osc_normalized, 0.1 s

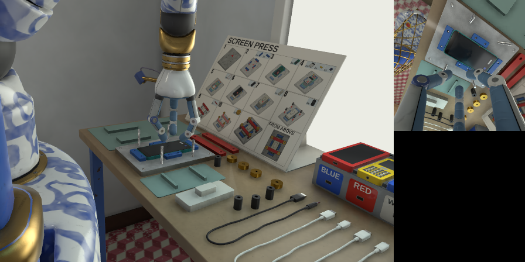R 269 -331 75, 1 -1 -100, 26 -97 1, 32, tips 0 -24 147, 21 12 147, -21 12 147. Base. Camera -441 -117 359, 88 -33 -35, -33 -94 6

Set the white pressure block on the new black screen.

[-0.149, -0.012, -0.006, 0.005, 0.009, 0.011, 0.56, 0.000, 0.000, 0.000, 0.000, 0.000, 0.000, 0.000, 0.000, 0.000, 0.000, 0.000, 0.000]
